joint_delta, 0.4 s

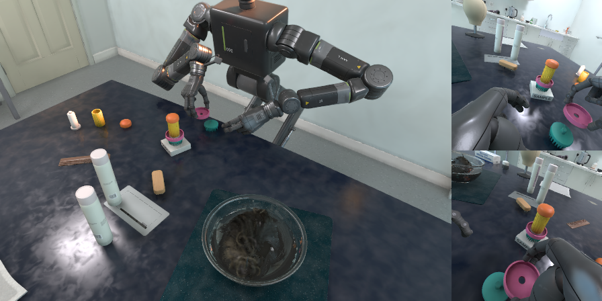R joints 47 17 -59 138 18 -107 79, 361 23 80, -1 34 -94, 100 4 0, 61, tips 15 9 124, 23 85 126, 6 85 125, -10 43 56, -22 42 51. L joints -31 75 12 141 56 -19 67, 343 174 82, 2 -79 -61, -100 0 -3, 76, tips 15 -1 125, 23 -92 125, 7 -93 125, -10 -40 66, -21 -39 60. Torso joints 186. Base. Camera 1103 758 765, -59 -48 -65, -64 77 1

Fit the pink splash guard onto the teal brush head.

R505469453470500542479485t500515499i499493500m500492499r500500500l500500500 L502499499501499498501499t500500500i500500500m500500500r500500500l500500500 B500500500
